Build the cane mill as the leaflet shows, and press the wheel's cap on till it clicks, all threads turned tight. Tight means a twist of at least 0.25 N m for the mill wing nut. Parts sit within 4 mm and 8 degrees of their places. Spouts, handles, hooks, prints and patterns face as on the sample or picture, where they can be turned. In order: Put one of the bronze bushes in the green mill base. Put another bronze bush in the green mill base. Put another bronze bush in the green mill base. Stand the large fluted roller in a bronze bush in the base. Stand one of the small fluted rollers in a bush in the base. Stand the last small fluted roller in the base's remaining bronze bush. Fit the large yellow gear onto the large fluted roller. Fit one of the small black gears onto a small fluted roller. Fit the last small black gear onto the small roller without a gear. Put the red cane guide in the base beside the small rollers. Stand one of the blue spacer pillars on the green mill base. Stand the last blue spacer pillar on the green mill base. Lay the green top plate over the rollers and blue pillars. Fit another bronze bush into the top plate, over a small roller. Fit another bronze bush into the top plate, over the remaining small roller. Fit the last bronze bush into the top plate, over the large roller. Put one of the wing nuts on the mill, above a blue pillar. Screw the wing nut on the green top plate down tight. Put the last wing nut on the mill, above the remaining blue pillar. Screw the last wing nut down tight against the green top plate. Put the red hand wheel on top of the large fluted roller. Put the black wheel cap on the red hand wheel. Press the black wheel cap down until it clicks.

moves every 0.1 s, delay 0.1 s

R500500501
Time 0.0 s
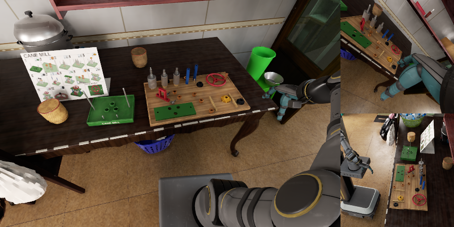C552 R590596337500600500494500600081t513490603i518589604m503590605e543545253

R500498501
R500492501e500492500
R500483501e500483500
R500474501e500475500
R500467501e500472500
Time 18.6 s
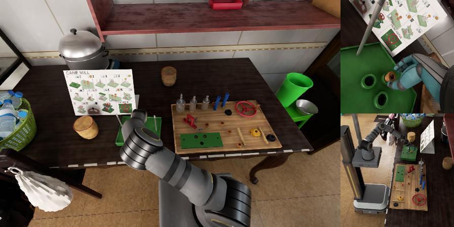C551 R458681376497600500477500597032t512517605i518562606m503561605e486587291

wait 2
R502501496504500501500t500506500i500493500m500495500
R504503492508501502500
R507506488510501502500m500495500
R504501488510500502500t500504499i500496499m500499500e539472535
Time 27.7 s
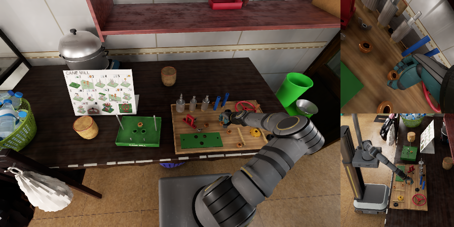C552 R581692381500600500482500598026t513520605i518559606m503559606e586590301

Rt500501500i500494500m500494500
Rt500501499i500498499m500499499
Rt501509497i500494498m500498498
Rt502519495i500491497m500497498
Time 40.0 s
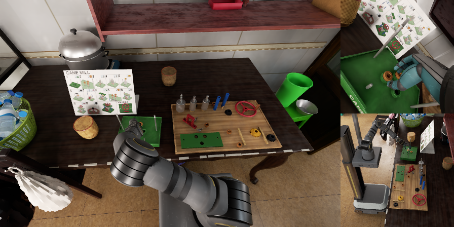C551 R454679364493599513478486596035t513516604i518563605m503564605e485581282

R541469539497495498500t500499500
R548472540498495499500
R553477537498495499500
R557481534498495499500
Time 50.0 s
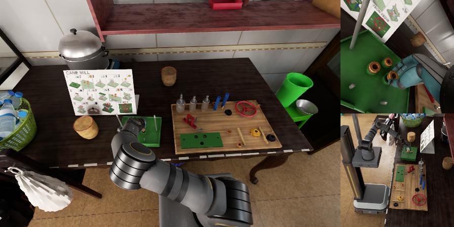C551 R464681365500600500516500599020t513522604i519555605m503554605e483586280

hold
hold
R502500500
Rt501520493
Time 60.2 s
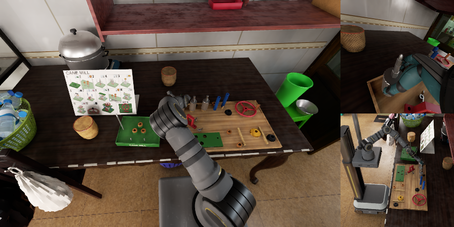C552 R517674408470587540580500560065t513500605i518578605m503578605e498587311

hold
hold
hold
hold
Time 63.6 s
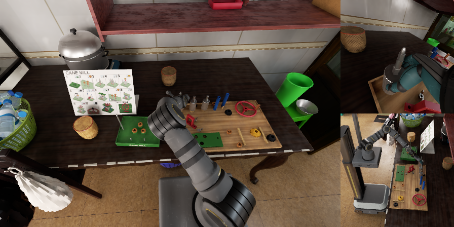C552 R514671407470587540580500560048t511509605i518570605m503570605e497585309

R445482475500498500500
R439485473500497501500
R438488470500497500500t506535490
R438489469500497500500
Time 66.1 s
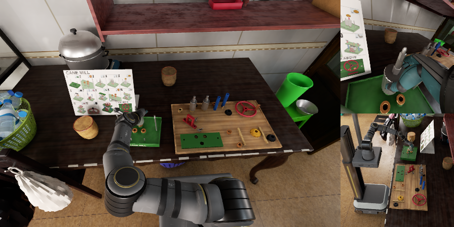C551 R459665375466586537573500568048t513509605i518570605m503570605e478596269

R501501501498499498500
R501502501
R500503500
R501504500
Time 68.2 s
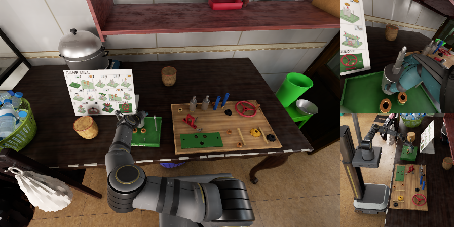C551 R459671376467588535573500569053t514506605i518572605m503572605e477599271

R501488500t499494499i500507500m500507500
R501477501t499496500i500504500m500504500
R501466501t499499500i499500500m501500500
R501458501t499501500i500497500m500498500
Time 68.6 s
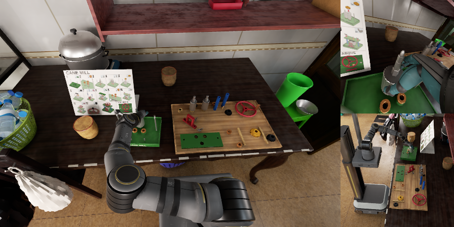C551 R459668376467588535573500569064t513501604i518578605m503578605e478597271

R501455500t500502500
R503454501499500500500
R508456504499498499500
R520462510498495498500
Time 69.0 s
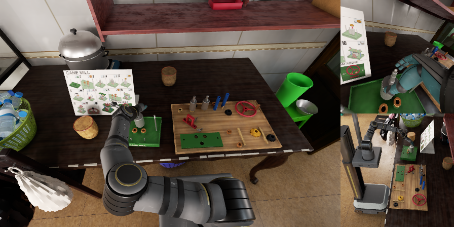C551 R459652376467588535573500569061t513502604i518576605m503576605e480587269

R533471516496491496500
R547480523495488495500
R556489528494485494500
R562496531494483493500
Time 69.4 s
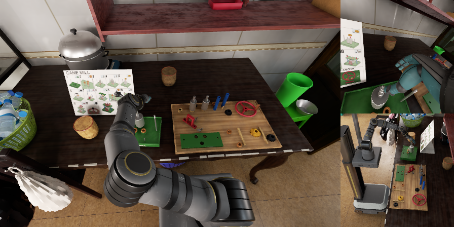C551 R467643380468590529567500574061t513502604i518576605m503576605e485577273

R563502532494483492500
R563505532495482491500
R563508531496483491500
R564509530496483492500
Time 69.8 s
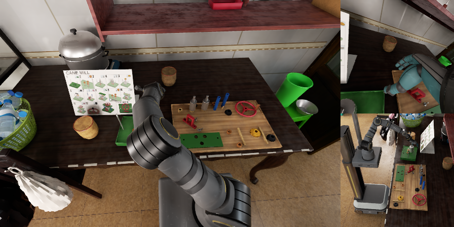C552 R483645389472594517552500586061t513502604i518576605m503576605e493568287

R565511528497483492500
R566512526497484492500
R566514523498484492500
R566516521498485492500
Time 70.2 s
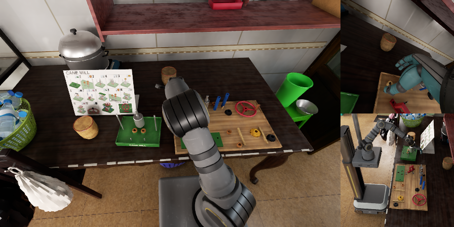C552 R504649398479597508534500594061t513502604i518576605m503576605e510564301

R567517518498485492500
R567518517498485492500
R567519515499485492500
R567520514499485492500
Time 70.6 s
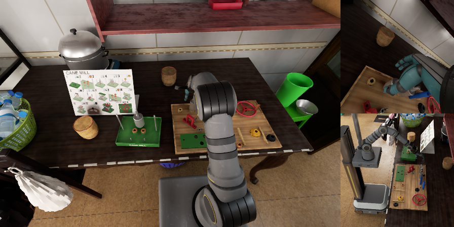C552 R526655405487599502517500599061t513502604i518576605m503576605e528567311

R566521513500485492500
R559522511500487493500e541523512
R550522508500489494500e534523510
R534519505501493496500
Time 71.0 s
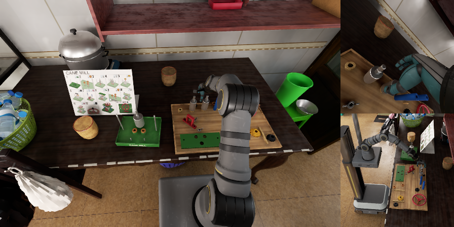C552 R548662409496600500500500600061t513502604i518576605m503576605e545574317

R520515502501496497500
hold
R503504500500499499500
hold
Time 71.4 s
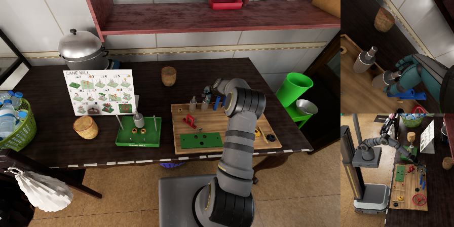C552 R557667410500600500493500600061t513502604i518576605m503576605e551579319

R500500500
hold
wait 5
R500502501500501500500t500505500i500496500m500495500
R500506501500502501500t500512500i500493500m500496500
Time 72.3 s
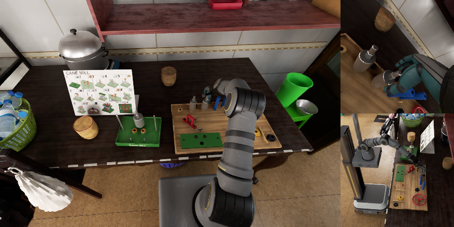C552 R557668410500600500493500600059t513503604i518575605m503575605e551579319

R500511501500503501500t500503500i500498500m500498500
R501515501t500508500i500495500m500497500
R501517501500502500500t500498500i500501500m500499500
R500517501t500498500
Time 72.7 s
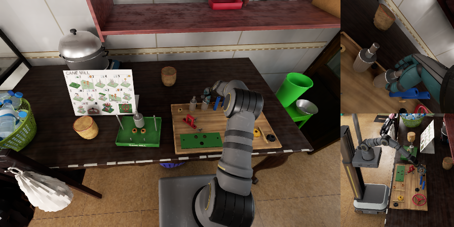C552 R557672411500600500496500600047t513511604i518570605m503571605e551582320

R500514500
R500511500
hold
R500503500
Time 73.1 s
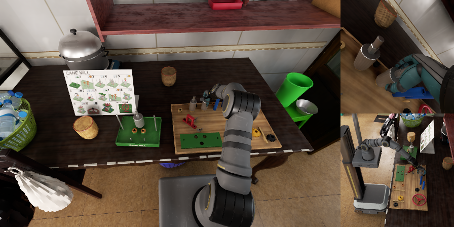C552 R557676411500600500496500600051t513508604i518571605m503571605e551584321

hold
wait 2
Rt500503500i500497500m500497500
Rt500506500i500495500m500495500
Ri500495500
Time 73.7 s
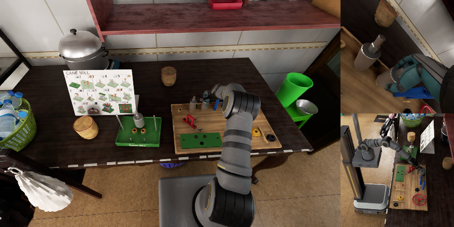C552 R557677411500600500496500600051t513508604i518571605m503571605e551584321

Rt500505500i500495500m500495500
Rt500504500i500495500m500495500
Rt500504500i500495500m500495500
Rt500499500i500499500m500499500
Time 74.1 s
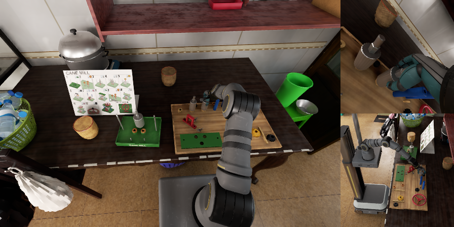C552 R557677411500600500496500600038t513514604i518565605m503565606e551584321

Rt501509499i499494499m500497499
Rt501520496i499488498m500494498
Rt502528492i499483496m500491497
Rt502526493
Rt502527492i500481495m501489497
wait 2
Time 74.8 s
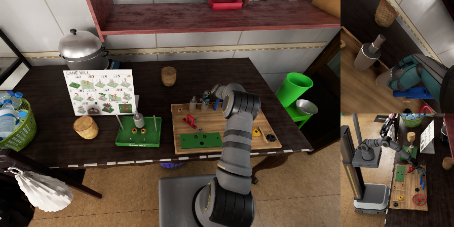C552 R557677411500600500496500600035t513516604i518563605m503564605e551584321

hold
R500496500
R500493500
R501486500
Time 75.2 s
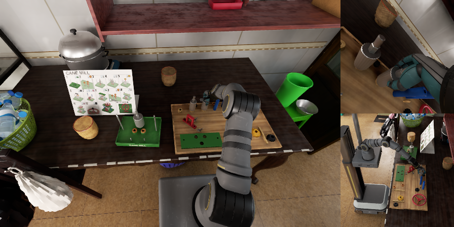C552 R556677411500600500496500600035t512516604i519563605m504564605e551584321

R500478499
R497470495500498500500
R492463490500497500500
R485456483500494500500
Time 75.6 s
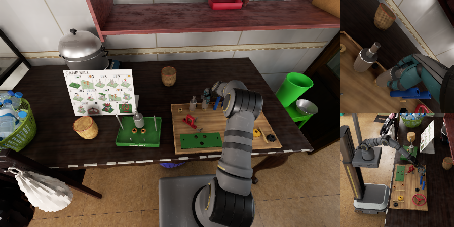C552 R556670410500600500495500600035t512516604i519563605m504563605e550581320

R477451476500492500500
R468449472500489500500
R462450470500489500500
R455453471500488500500
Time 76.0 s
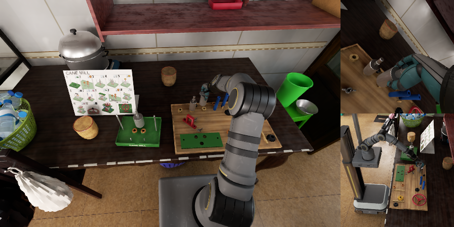C552 R548655403500600500486500599035t512516604i519563605m504563605e549568312

R450456473500488500500
R446459476500487500500
R443462478499488500500t504527492m500490498
R441465479499488500500
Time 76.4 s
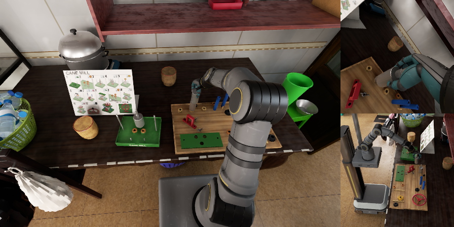C552 R532641394500600501472499596035t512516604i519563605m504563605e544558301

R438468480499488501500
R437474479500488501500
R436480478500487501500
R436487476500487500500
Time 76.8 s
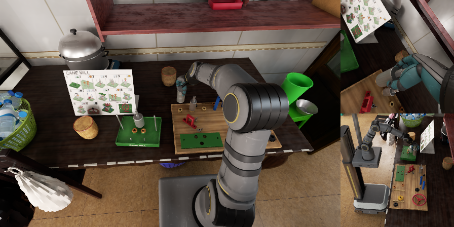C552 R508631386500600500458500591035t514516605i519563605m503563606e536552293

R435491475500487500500
R435496474500487500500
R436500473500487500500
R438506472500487500500
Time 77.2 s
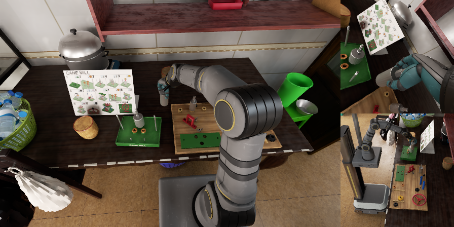C552 R489629379500600500446500584035t514516605i519563605m503563606e532552291

R439513471500487501500
R440520471500486501500
R442525472500486501500
R444530474500486500500
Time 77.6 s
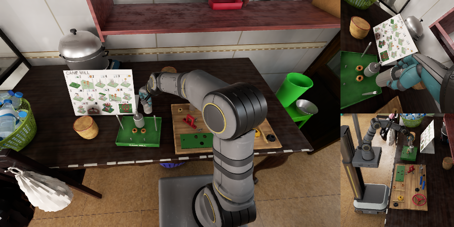C552 R466635369500600500432500574035t514516605i519563605m503563606e526553293

R447534477500486500500
R452541483500486500500
R459546490500486501500
R470550498500488501500
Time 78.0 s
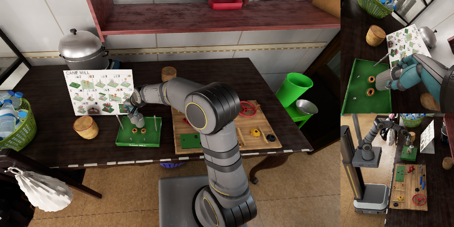C551 R456645363500600500422500563035t514516605i519563605m503563606e525556299

R481549504500490501500
R490538505t501527492i498482496
R496525505500496500500
R499512502
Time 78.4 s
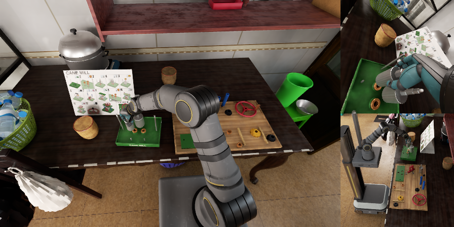C551 R448661363500600500416500554035t514516605i518563605m503563606e520567309

hold
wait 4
R502497500
hold
hold
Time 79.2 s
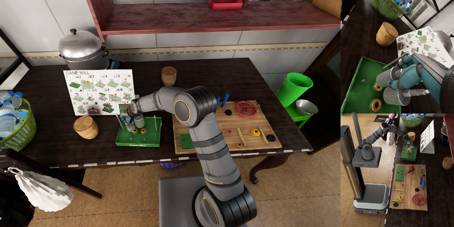C551 R448663364500600500415500553035t513516605i518563605m503563606e519569311

hold
R501497500
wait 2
R503497501501501501500
R504498502
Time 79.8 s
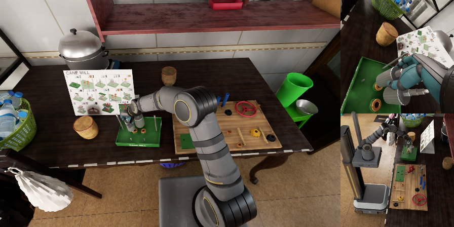C551 R448663364500600500415500553035t513516605i518563605m503563606e520569311

R507499503501502500500
R508499503501502499500
R508499503502502499500t501527492m501490497
R507498502
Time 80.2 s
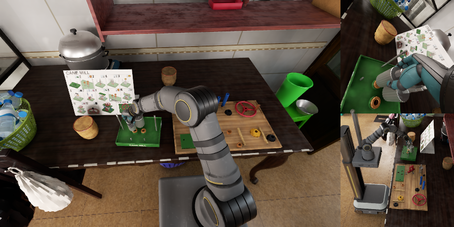C551 R450663365500600501416500555035t513516605i518563605m503563606e520569311

R505498501501501500500
hold
hold
hold
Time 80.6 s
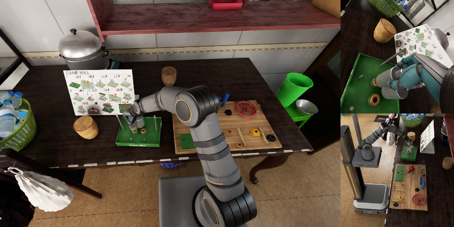C551 R451664365501600502417499556035t513516605i518563605m503563606e520568310

hold
R501499500
R501500500500501500500
R501502499
R501503499501502500500
R501504499
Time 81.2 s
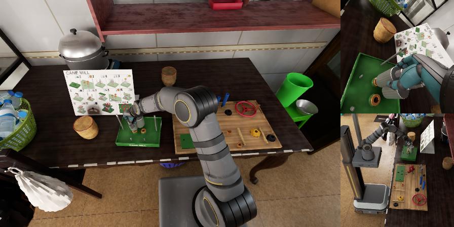C551 R451664365501600502417499556035t513516605i518563605m503563606e520568310

R501504500
R501504500
R501504500
R501504500
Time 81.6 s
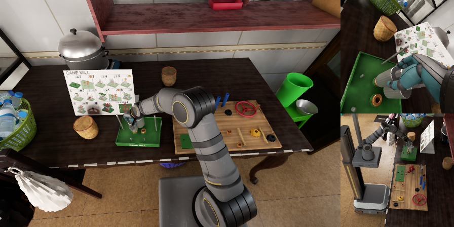C551 R451667365501600503418499557035t513516605i518563605m503563606e518569311

R501505500
R501505500
R501504500
R501503500
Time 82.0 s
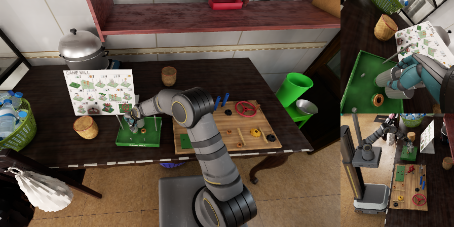C551 R451669365501600503418499557035t513516605i518563605m503563606e518570311

R501501500
R501500500
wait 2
R501500500t500514497i500491498m501495498
Rt501500500i500499500m500499500
R501499500t500499500i500501500m500501500
Rt500499500i500502500m500502500
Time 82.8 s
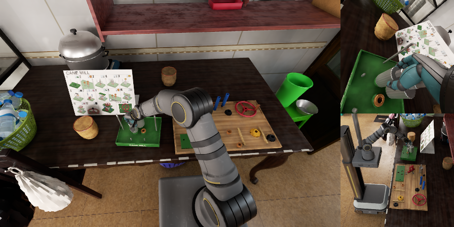C551 R451670365501600503418499557037t513514605i518564606m503564606e518571312

R501498500t500499500i500502500m500502500
R501497500t500498500i500503500m500503500
R501493500t500491500i500508500m500508500
R501488500t500493500i500506500m500506500
R501478500t500496500i500503500
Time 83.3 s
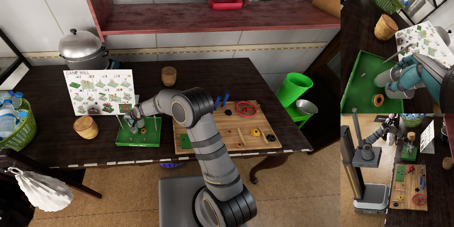C551 R451668365501600503418499557051t513508605i518571606m503571606e518570311

R501469500
R502461501m500499500
R503459505499501501500
R509461514498504501500
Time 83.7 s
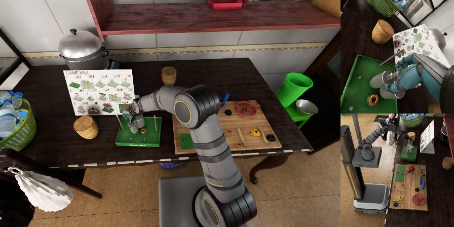C551 R451659365501600503418499557052t513507605i518571606m503572606e519566308

R516467524498507502500
R528476534497511502500
R539484540496513503500
R549492541496515503500
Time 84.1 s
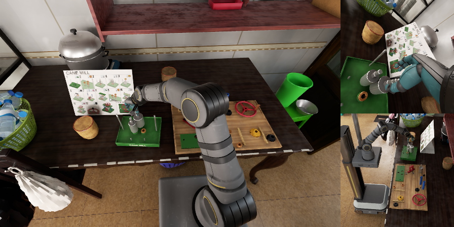C551 R457648373499600500423499564051t513507605i518571606m503571606e523563307

R555496539496515504500
R559500536497515504500
R561503534497515504500
R562506531497515504500
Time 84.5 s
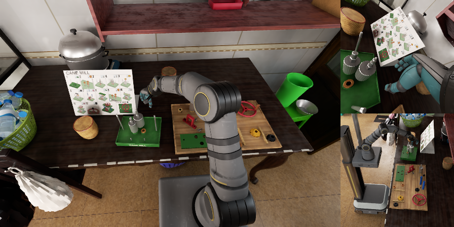C552 R470649386494600497436499577051t513507605i518571606m503571606e526565309

R562508530497516504500
R562510528497516504500
R562512527497516505500
R562514525498515505500
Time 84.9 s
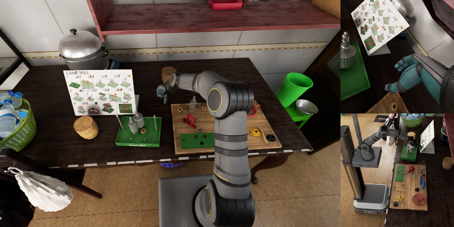C552 R493652397488599494453499588051t513507605i518571606m503571606e538568313

R563517523498515505500
R563518522498515505500
R563520520498516505500
R563519518498516505500
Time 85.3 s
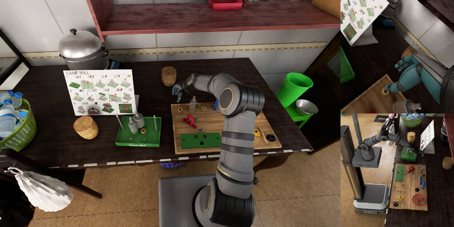C552 R511657403482598494467499594051t513507605i518571606m503571606e545572316

R562519515499515505500
R556519512499514504500
R547519509500511503500
R532516505500508502500
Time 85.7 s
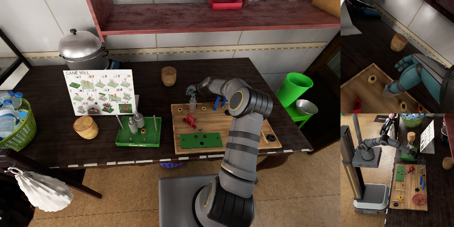C552 R531664408475597496484499599051t513507605i518571606m503571606e554578317

R518512502
R508507501
hold
hold
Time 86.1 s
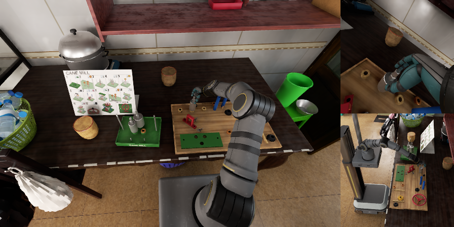C552 R537668409474596498489499599051t513507605i518571606m503571606e558582318

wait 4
R499500500
hold
R499500500
hold
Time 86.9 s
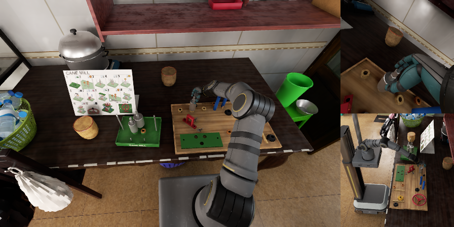C552 R537668409474597498489499599051t513507605i518571606m503571606e558582318

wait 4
R500502500500501500500
R500506500499502500500
R500511500499503500500
R500514501
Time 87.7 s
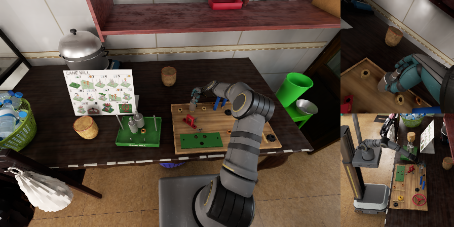C552 R537669409474597498490500600051t513507605i518571606m503571606e557583319

R500516501
R500517500
R500514500
R500511500
